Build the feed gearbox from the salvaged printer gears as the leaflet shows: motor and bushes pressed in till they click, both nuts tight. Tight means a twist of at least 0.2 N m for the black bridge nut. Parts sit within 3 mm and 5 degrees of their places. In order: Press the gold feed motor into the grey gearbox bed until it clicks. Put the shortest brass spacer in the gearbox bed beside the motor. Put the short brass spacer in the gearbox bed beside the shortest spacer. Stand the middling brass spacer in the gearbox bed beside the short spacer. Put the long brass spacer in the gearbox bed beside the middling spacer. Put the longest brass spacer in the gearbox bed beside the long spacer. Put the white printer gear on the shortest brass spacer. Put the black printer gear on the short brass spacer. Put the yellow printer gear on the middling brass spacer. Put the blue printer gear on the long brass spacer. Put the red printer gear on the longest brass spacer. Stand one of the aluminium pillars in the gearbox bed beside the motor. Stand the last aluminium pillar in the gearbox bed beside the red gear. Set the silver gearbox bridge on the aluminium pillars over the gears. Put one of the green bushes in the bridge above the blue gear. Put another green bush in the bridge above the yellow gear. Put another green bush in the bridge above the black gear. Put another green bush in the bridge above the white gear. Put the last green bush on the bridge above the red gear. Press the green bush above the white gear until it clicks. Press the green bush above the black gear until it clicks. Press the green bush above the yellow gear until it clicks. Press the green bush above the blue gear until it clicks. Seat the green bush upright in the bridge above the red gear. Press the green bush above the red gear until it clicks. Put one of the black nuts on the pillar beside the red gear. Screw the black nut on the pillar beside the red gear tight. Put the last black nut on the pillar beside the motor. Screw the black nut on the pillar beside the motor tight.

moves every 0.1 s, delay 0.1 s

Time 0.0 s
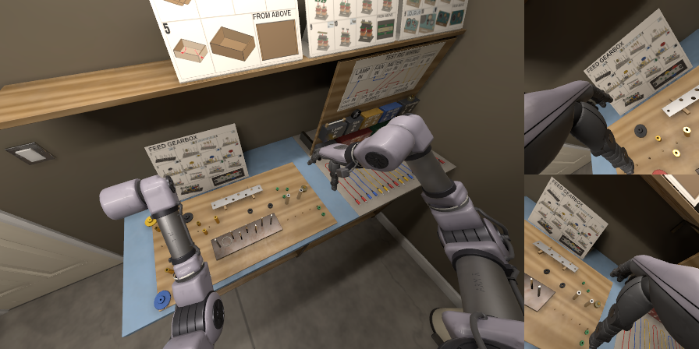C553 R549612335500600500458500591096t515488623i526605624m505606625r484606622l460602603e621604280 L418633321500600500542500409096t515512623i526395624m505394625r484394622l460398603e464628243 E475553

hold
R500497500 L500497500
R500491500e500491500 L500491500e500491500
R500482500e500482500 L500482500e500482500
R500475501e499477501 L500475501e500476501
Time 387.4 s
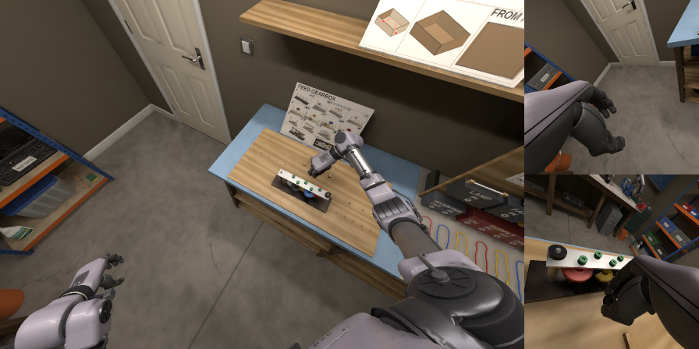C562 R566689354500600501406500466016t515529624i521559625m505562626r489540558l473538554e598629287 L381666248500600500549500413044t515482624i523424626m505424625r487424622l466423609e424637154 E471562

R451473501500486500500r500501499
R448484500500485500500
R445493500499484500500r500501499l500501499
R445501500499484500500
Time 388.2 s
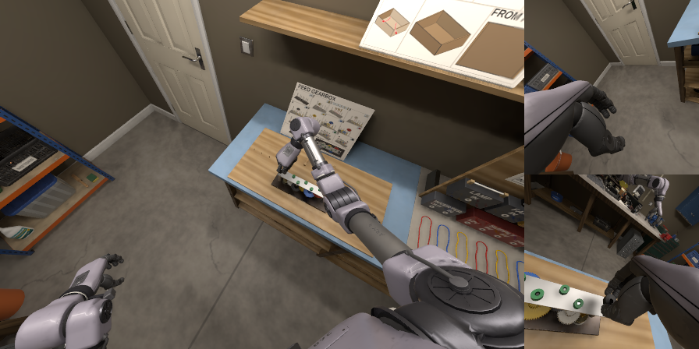C562 R526679353500600500427500432016t515529624i521559625m505562626r488542556l472540551e560631296 L381666248499600500549500413044t515482624i523424626m505424625r487424622l466423609e424638154 E471562

R498501500
hold
hold
Rm500489495r500501500
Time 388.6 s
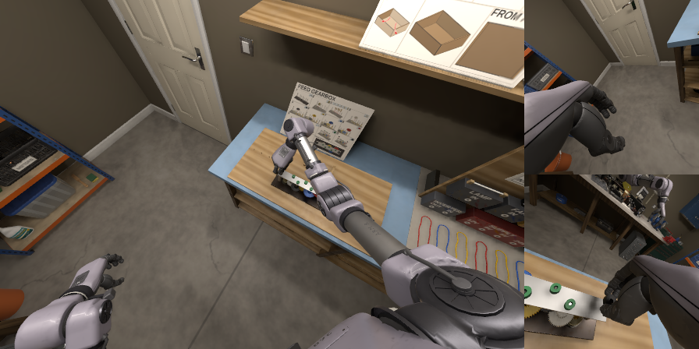C562 R524681353500600500429500430016t515529624i521559625m505562626r488542556l472540551e557630296 L381666248500600500549500413044t515482624i523424626m505424625r487424622l466423609e424638154 E471562

R501500501501500500500
R502502502502500503500
R503504503504500507500
hold
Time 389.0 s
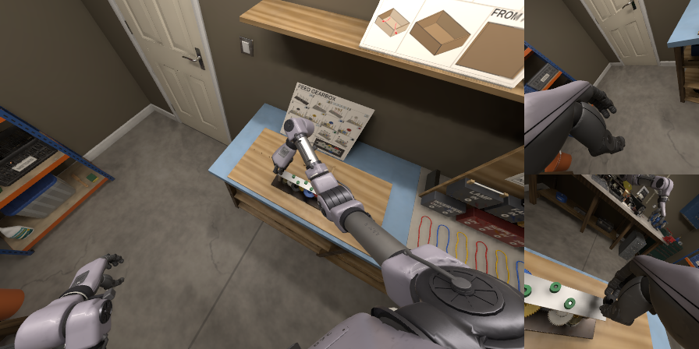C562 R524681354498600501429500430016t515529624i521558625m505561625r488543556l472540551e558631296 L381666248500600500549500413044t515482624i523424626m505424625r487424622l466423609e424638154 E471562

R501501501
hold
hold
R500502500
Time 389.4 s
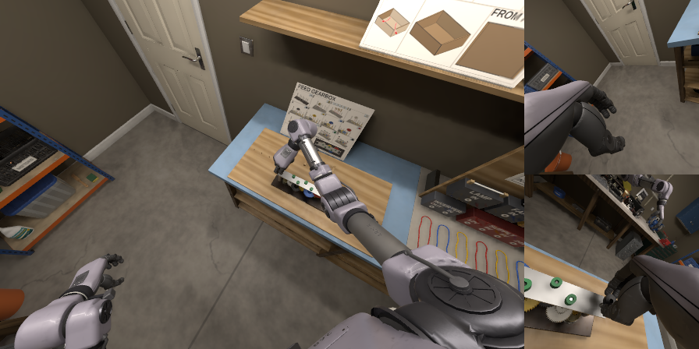C562 R524682355493600504429498430016t515529624i521558625m505561625r488543556l472540551e560631295 L381666248500600500549500413044t515482624i523424626m505424625r487424622l466423609e424637154 E471562

R500504500
R500506500
R500505500501500500500
R500503500
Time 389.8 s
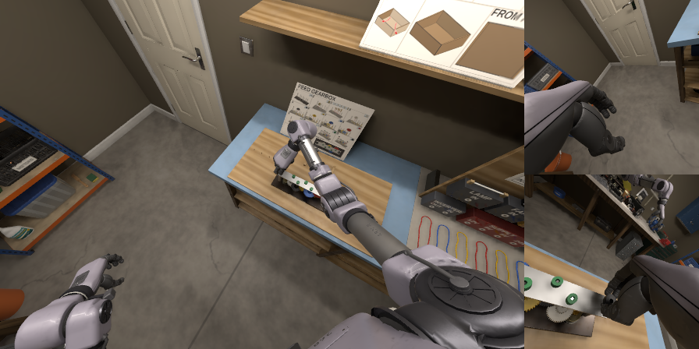C562 R524683354494600504429498430016t515529624i521558625m505561625r488543556l472540551e560631295 L381666248500600500549500413044t515482624i523424626m505424625r487424622l466423609e424638154 E471562

hold
hold
hold
R500501500499500498500
R499503500497500497500
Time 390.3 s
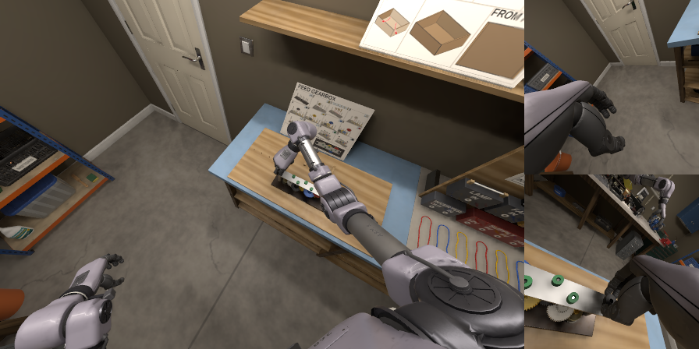C562 R524684354493600504429499430016t515529624i521558625m505561625r488543556l472540551e560632295 L381666248500600500549500413044t515482624i523424626m505424625r487424622l466423609e424638154 E471562

R498504501497500496500
R499503501498500496500
R499502500498500497500
hold
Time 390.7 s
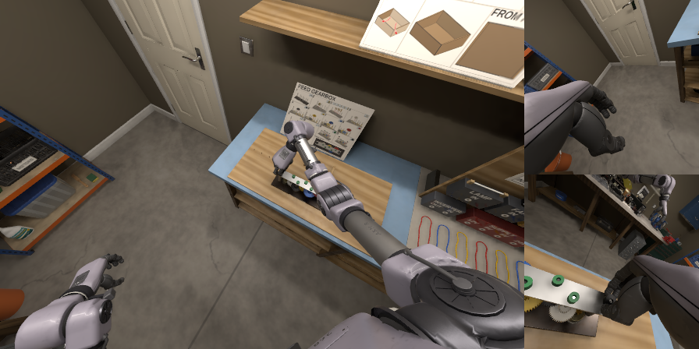C562 R524685354499600501429500430016t515529624i521558625m505561625r488543556l472540551e556630297 L381666248500600500549500413044t515482624i523424626m505424625r487424622l466423609e424638154 E471562

hold
hold
R499501500500521500500
R499501501500542500500
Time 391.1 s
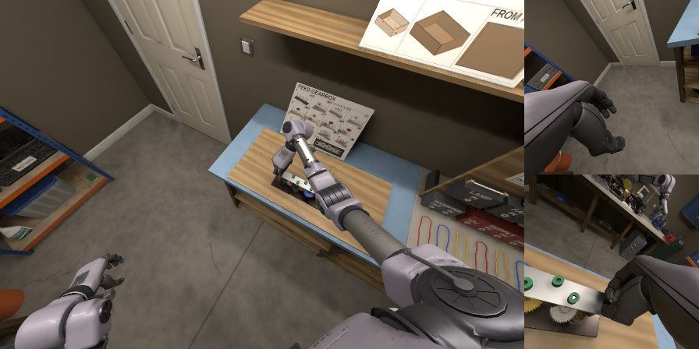C562 R524685355500600500429500430016t515529624i521558625m505561625r488543556l472540551e555629297 L381666248500600500549500413044t515482624i523424626m505424625r487424622l466423609e424638154 E471562

R499501500500552500500
R498501501500554500500
R499501502501554500500i500494498m500488495
R499501502501555501500
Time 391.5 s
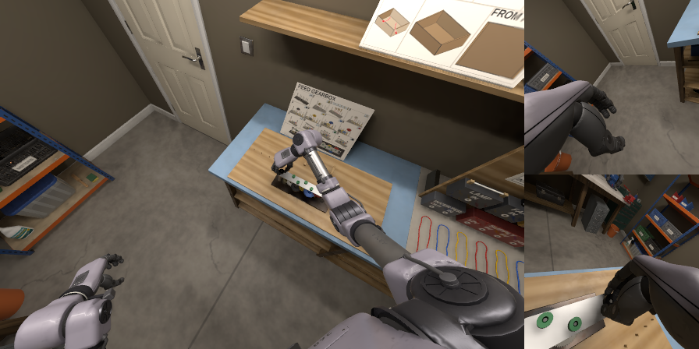C562 R523685355501600500401501487016t515529624i521558625m505561625r488543556l472540551e569640284 L381666248500600500549500413044t515482624i523424626m505424625r487424622l466423609e423637154 E471562

R499501502501555501500
R500501503500554500500
R500501503500554500500
R501501503501554500500
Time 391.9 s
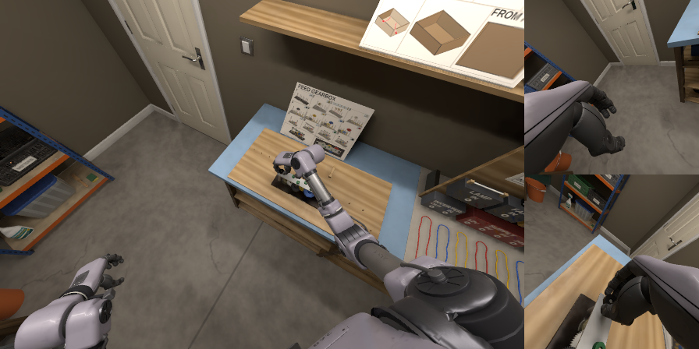C562 R523686355500600499420500559016t515529624i521558625m505561625r488543556l472540551e571648268 L381666248500600500549500413044t515482624i523424626m505424625r487424622l466423609e424637154 E471562

R502501503501554499500
R502501503500555499500
R502501502500554499500
R503501502500553498500
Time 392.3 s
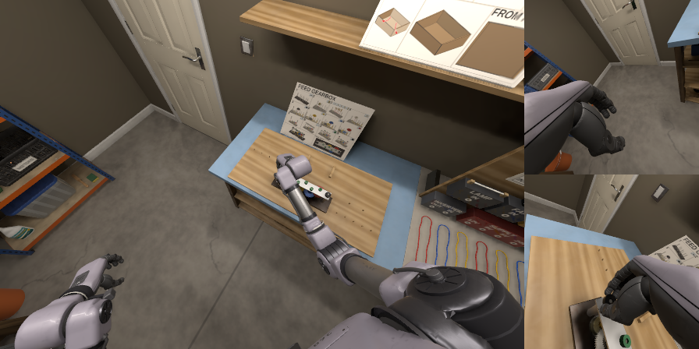C562 R523686356498600499484501599016t516529624i521558625m505560625r488543556l472540551e555651258 L380666248500600500549500413044t515482624i523424626m505424625r487424622l466423609e424638154 E471562

R503501502500554498500
R503501501500555498500
R503501501500555499500
R503501500500554499500t499518495i500496499m500490495
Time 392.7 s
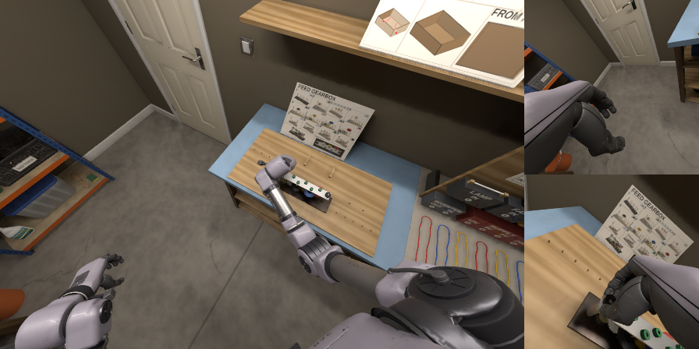C562 R523686357499600500556501583016t516528624i521558625m505560625r488543556l472540551e540647261 L381666248499600500549500413044t515482624i523424626m505424625r487424622l466423609e424638154 E471562

R503501500499554499500
R503501499499554499500
R503501499499553499500
R503500498499550500500
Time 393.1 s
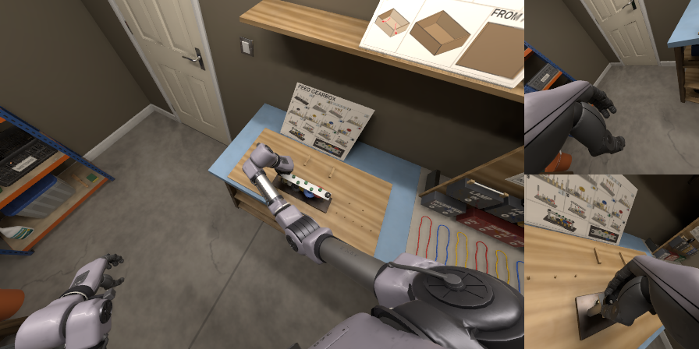C562 R524686357499600501598501521016t514528624i521558625m505560625r488543556l472540551e531638276 L381666248500600500549500413044t515482624i523424626m505424625r487424622l466423609e424638154 E471562

R502500498499532500500
hold
hold
hold
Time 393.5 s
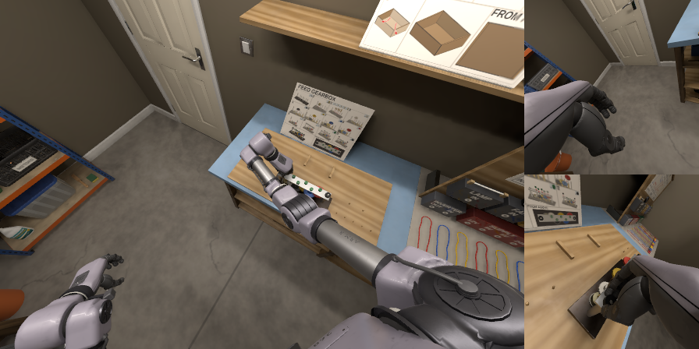C562 R525686357500600500596500473016t514528625i521557625m505560624r488543556l472540551e528628288 L381666248500600500549500413044t515482624i523424626m505424625r487424622l466423609e424638154 E471562

Rt501514496i500498499m500492497
R501500499500498500500t500505499i500499500m500497499
R501497499t500499500i500501500m500501500
R500495499500494500500
R499494501500477500500i500501500m500502500
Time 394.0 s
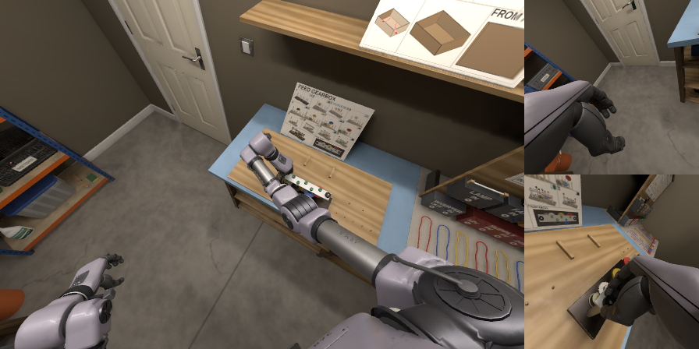C562 R525685357500600500597500474018t515526625i521558625m505560625r488543556l472540551e528628287 L381666248500600500549500413044t515482624i523424626m505424625r487424622l466423609e424638154 E471562

R498496501500457501500t500501500i500502500
R498499500500447500500t500498500i500504500m500503500
R498500500501444500500t500494500i501509500m500507500r500499503l500499502
R498500500501444500500i501510500r500499505l501498505
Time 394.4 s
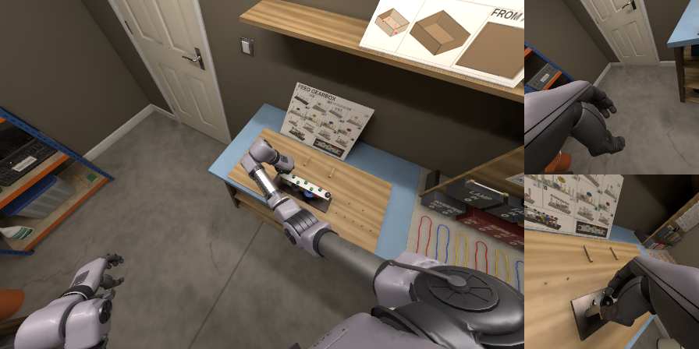C562 R524683357499600499597501524021t514525625i522560625m505563625r488543556l472540551e531638276 L381666248500600500549500413044t515482624i523424626m505424625r487424622l466423609e424638154 E471562

R498499500501443500500t501498499r500499505l501498506
R498499500502443500500t501502499r500499505l500499505
R499499500502443501500t501503500m500501501r500499505l500500504
R499499499501444501500r500498504
